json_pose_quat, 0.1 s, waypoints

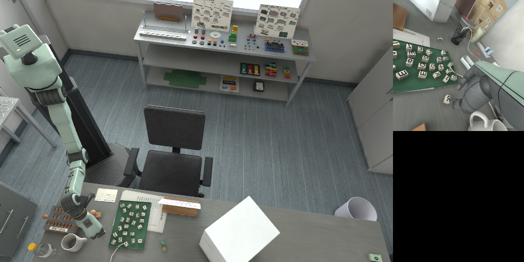R 683 -131 75, 0 -3 -100, 99 14 0, 14, tips 19 33 148, 21 79 150, 8 52 89, -13 49 80. Base. Camera 1165 103 1500, -43 35 -84, 57 82 5
{"arm": {"position": [0.683, -0.131, 0.075], "rotation": [0.009, 0.655, 0.755, -0.010], "gripper": 0.014, "thumb": [0.019, 0.033, 0.148], "index": [0.021, 0.079, 0.150], "middle": [0.008, 0.052, 0.089], "ring": [-0.013, 0.049, 0.080]}, "base": [0.000, 0.000, 0.000]}

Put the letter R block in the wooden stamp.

{"arm": {"position": [0.684, -0.130, 0.069], "rotation": [0.001, 0.598, 0.802, 0.001], "index": [0.021, 0.080, 0.150]}}
